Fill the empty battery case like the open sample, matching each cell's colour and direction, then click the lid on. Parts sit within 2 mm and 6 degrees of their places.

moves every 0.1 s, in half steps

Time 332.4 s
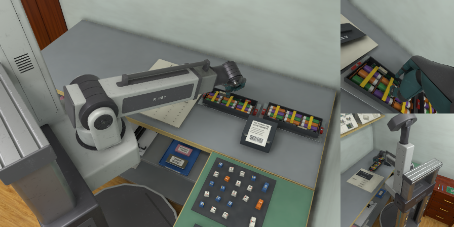C547 R562736502500600501546499589010t515527622i515568623m507536587r492531578l482532571e531682464

hold
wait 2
Rt500498501i500504500m500501501
Rt500484504i500521499m499506510r499502506l500501502
Rt499462500i501542491m497538527r496521527l497509517
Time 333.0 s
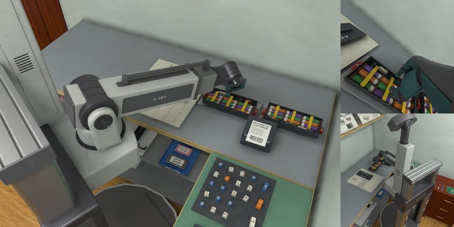C547 R562737502500600500546500589019t515522623i515575623m506538590r492532579l482532571e531682464

Rt500447488i504551481m497573523r494558536l491538531
Rt501455481i503541477m497577505r496584520l488574517
Rt500473483i505521484m500553492r499573498l489578490
Rt500490491m501525492r502541488l494549480
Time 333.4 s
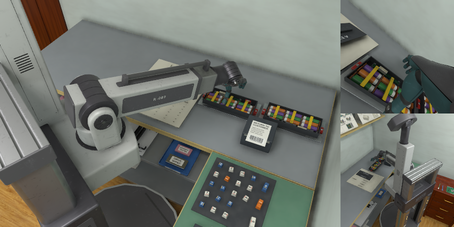C547 R562737502500600500546500589093t515467609i519629601m503619609r486612612l469602597e531682464

Rt500496496i503502498m501513494r502517490l500518485
Rr501509493l500507491
R501508501t500503501i500497503m500497503r500497503l503497503
R501522501t500508505i500493507m500491508r500491508l503493508
